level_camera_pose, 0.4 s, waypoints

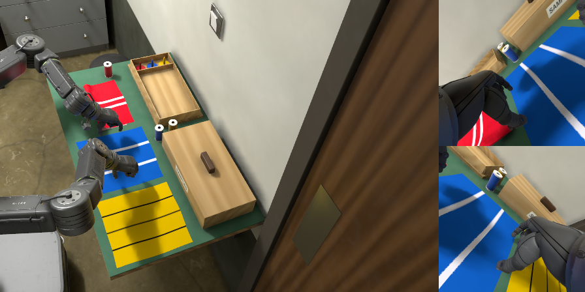R -177 1291 886, 0 100 1, 92 0 40, 39, tips 13 4 105, 12 74 106, 5 36 62, -8 33 55, -17 33 50. L -256 1291 1069, 0 100 1, -91 0 -41, 39, tips 13 -4 104, 13 -74 106, 5 -37 63, -8 -34 55, -18 -33 50. Base. Camera 1335, 9 78 62, 99 -11 0
R456823472500600501592500540039t500500500i500500500m500500500r500500500l500500500 L436823517500600501409500459039t500500500i500500500m500500500r500500500l500500500 B500500500

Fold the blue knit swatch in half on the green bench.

R456823473500600500592500540039 L436823519500600501409500460039 B500497500
